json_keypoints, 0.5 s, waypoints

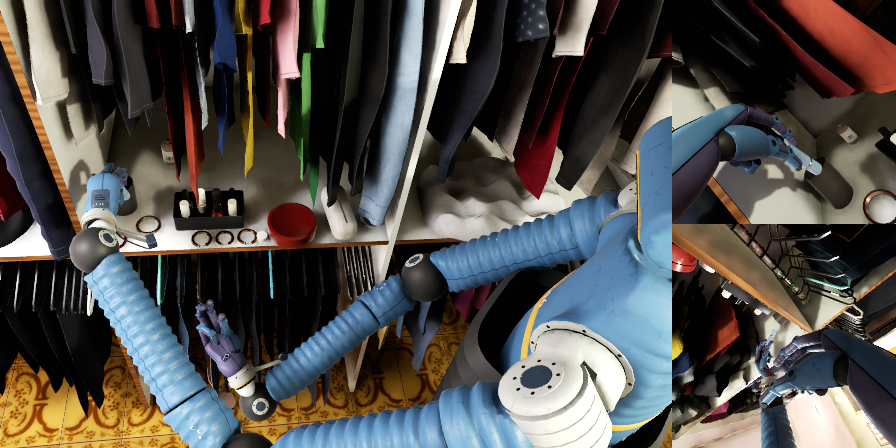R 653 318 928, 32 -4 95, 94 -12 -32, 44, tips 14 11 144, 24 71 143, 6 71 142, -9 32 70. L 963 290 1070, 53 -48 -70, -50 48 -72, 13, tips 14 -30 144, 26 -58 143, 5 -57 144, -9 -36 58. Camera 115 751 2058, 34 -55 -77, -79 -61 9
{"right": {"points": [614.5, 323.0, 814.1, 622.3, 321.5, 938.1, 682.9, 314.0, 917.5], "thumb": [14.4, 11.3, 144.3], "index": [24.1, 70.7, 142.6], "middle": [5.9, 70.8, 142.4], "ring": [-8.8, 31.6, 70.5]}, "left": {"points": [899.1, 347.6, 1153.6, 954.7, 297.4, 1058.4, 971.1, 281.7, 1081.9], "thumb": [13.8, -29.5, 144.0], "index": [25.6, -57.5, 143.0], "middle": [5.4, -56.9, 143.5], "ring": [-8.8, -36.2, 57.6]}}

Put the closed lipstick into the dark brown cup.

{"right": {"points": [614.5, 323.0, 814.1, 622.5, 321.4, 938.0, 682.7, 314.0, 917.5], "thumb": [14.5, 11.3, 144.4], "index": [24.1, 70.8, 142.5], "middle": [5.9, 70.9, 142.3], "ring": [-8.8, 31.6, 70.6]}, "left": {"points": [947.2, 319.3, 1143.6, 1012.0, 266.2, 1057.1, 1022.4, 257.8, 1072.4], "thumb": [14.5, -44.5, 143.0], "index": [22.7, -48.4, 139.4], "middle": [5.8, -45.9, 137.8], "ring": [-8.8, -35.8, 57.6]}}
